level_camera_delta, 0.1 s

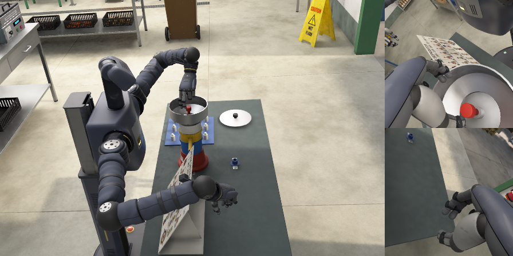R 28 1032 1027, 1 100 4, 61 -4 79, 27, tips 15 26 124, 24 67 125, 6 68 125, -10 40 66, -21 39 59. L -100 951 1656, 0 100 0, 28 0 96, 71, tips 15 -3 124, 24 -89 125, 7 -88 126, -10 -40 66, -21 -40 59. Base. Camera 1336, -4 55 83, 100 7 0

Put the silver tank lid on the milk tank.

R500500500500500500499t500499500i500500500r500500499l500500499 L513470520500485500499t501499500i500499500m500500500r500499499l499500500 B500500500
